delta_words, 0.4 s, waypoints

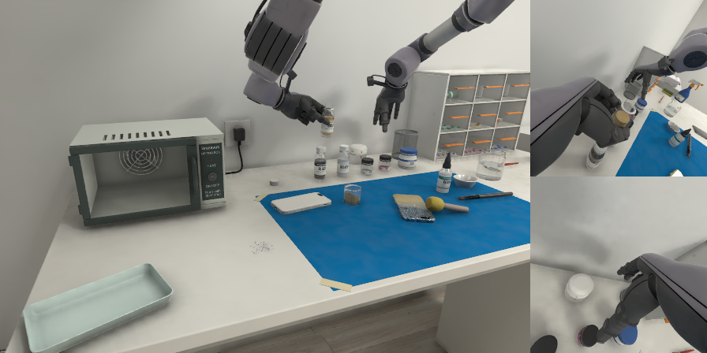R 383 235 1145, 0 100 0, 12 0 99, 96, tips 15 -12 123, 26 105 124, 5 106 125, -16 106 122, -40 102 103. L 179 193 1014, 80 55 -23, -29 2 -96, 28, tips 15 -25 124, 22 -68 125, 5 -69 125, -12 -42 56, -28 -39 51. Base. Camera 373, 0 34 94, 100 0 0

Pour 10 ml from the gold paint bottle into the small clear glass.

R right 0 L right 11 up 3 near 35 tipaway 8 cw 14 tipleft 5 close 15t501487497i499507498m500506498r500500500l500500500
